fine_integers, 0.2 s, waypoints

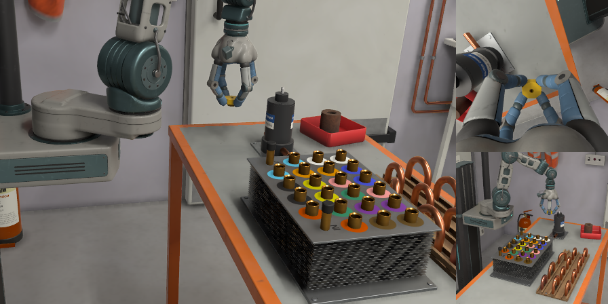R 463 89 117, 0 0 -100, -29 96 0, 31, tips 0 -25 156, 24 0 157, 0 25 157, -25 0 157. Base. Camera 44 -1222 531, 28 88 -38, 96 -28 6
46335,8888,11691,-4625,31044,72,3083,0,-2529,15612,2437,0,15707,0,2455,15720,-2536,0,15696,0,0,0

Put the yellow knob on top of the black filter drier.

51371,4099,19038,-9535,29939,-67,1649,0,-1041,14919,-254,0,14305,0,-240,14222,47,0,14312,10,0,-2
